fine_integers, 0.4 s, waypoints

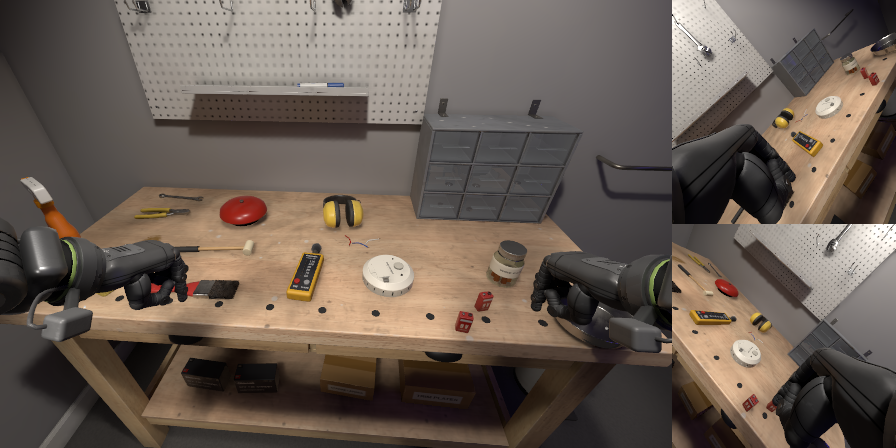R 415 -237 235, 20 8 -98, 96 21 21, 0, tips 17 37 68, 14 41 105, 5 37 62, -9 34 56, -19 32 50. L 400 238 231, 18 -11 -98, -91 36 -21, 0, tips 17 -37 68, 14 -41 105, 5 -37 63, -8 -34 55, -18 -32 50. Camera 139 8 535, 83 6 -56, 7 -100 0
41501,-23677,23468,18953,23557,2791,0,1747,3716,6780,1436,4069,10466,518,3668,6248,-872,3383,5604,-1858,3231,5031,40030,23795,23147,-17001,25175,-3027,0,1732,-3731,6767,1437,-4053,10467,513,-3670,6259,-843,-3362,5536,-1850,-3245,5019

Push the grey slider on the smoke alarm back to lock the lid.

46798,-22750,16522,14636,24514,5717,0,1741,3707,6774,1429,4073,10466,520,3667,6236,-875,3384,5596,-1826,3249,5056,50106,16903,18795,-12827,26605,-4781,0,1727,-3723,6759,1415,-4067,10466,480,-3699,6223,-845,-3362,5527,-1845,-3245,5010
